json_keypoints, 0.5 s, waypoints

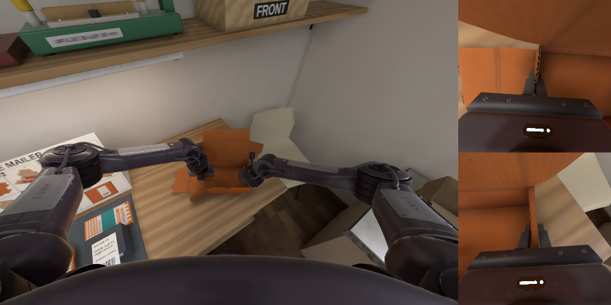R 521 -105 24, 52 -7 -85, 2 -100 9, 16. L 522 125 18, 29 0 -96, 0 -100 0, 2. Base. Head 0 52. Camera 123 1 708, 62 0 -78, 0 -100 0
{"right": {"points": [458.0, -96.6, 125.7, 520.6, -86.9, 22.3, 521.3, -122.4, 25.5]}, "left": {"points": [488.0, 125.2, 132.8, 522.2, 113.7, 17.8, 522.2, 136.1, 17.8]}, "base": [0.0, 0.0, 0.000], "head": [-0.001, 0.900]}

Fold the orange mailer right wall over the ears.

{"right": {"points": [454.7, -99.6, 100.3, 519.7, -91.6, -2.2, 520.2, -130.9, 2.8]}, "left": {"points": [487.0, 128.2, 121.4, 520.3, 119.0, 6.0, 520.1, 139.2, 6.1]}, "base": [0.0, 0.1, 0.000]}
